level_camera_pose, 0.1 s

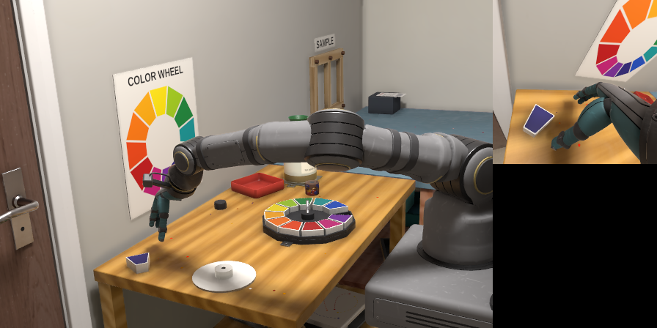R -215 478 1146, -28 95 -12, -31 3 95, 77, tips 12 -6 104, 18 84 105, 4 84 106. Base. Camera 552, -2 29 96, 100 6 0
R446620536472595488469503595077t500500500i500500500m500500500 B500500500

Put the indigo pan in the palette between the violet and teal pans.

R438625530476597491465501594077
